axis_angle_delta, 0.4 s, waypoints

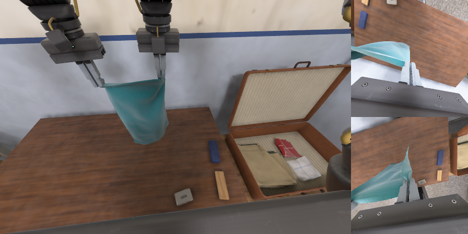R 506 4 639, 0 3 -100, -3 -100 -3, 5. L 472 202 638, 0 -3 -100, -11 99 -3, 4. Base. Head -6 49. Camera 128 -8 840, 66 -7 -75, -10 -100 0

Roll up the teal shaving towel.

right position: -0.8 -0.6 -0.1; rotation: -0.96 -0.09 0.26 0.5; gripper: 0.1
left position: -0.4 -0.3 -0.1; rotation: 0.72 0.03 0.70 0.8; gripper: 0.0
base: 0.0 0.0 0.0
head: 0.3 0.0
